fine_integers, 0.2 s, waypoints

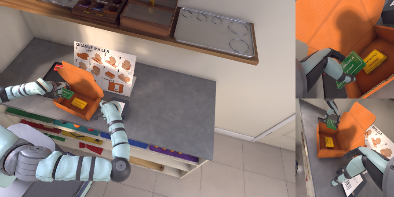R 422 -229 1014, -13 12 -98, 67 74 0, 79, tips 12 -7 104, 18 85 106, 3 86 105. L 431 60 985, 0 0 -100, -100 -8 0, 52, tips 13 -7 105, 17 -71 105, 3 -72 105. Base. Camera 55 -614 1967, 51 17 -84, 45 -89 9
42244,-22942,101398,-10720,-27797,-974,7949,1235,-667,10440,1753,8508,10558,330,8575,10544,43071,5953,98487,23060,-21287,-18,5211,1309,-666,10478,1723,-7117,10524,289,-7157,10496,0,0,0

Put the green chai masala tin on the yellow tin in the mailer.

42202,-22962,101414,-10720,-27800,-988,7951,1240,-662,10450,1746,8522,10578,335,8597,10542,43884,1067,98347,22798,-21503,58,3719,1482,-3500,9971,1692,-5284,10254,319,-6147,10312,-4,-11,-1
